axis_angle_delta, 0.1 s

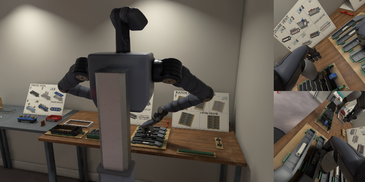R 369 -47 29, 0 1 -100, 1 100 1, 0, tips 21 44 80, 18 44 123, 6 44 74, -10 40 67, -22 39 60. L 379 150 124, 1 0 -100, -100 4 -1, 44, tips 15 -18 124, 21 -76 125, 4 -76 125, -13 -77 122, -28 -79 109. Base. Camera -929 -317 705, 94 24 -25, 25 -97 -2

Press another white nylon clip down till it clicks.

right position: -0.1 -0.4 -1.3; rotation: -0.96 0.24 0.12 0.5; thumb: 0.1 0.1 0.0; index: -0.1 0.5 0.2; middle: 0.0 0.0 0.0; ring: 0.0 0.0 0.0; little: 0.0 0.0 0.0
left position: 0.1 -0.1 0.0; rotation: 0.59 0.80 -0.13 0.1; gripper: 4.4; thumb: 0.0 0.0 0.0; index: 0.0 0.0 0.0; middle: 0.0 0.0 0.0; ring: 0.0 -0.1 0.0; little: 0.0 0.0 0.0
base: 0.0 0.0 0.0
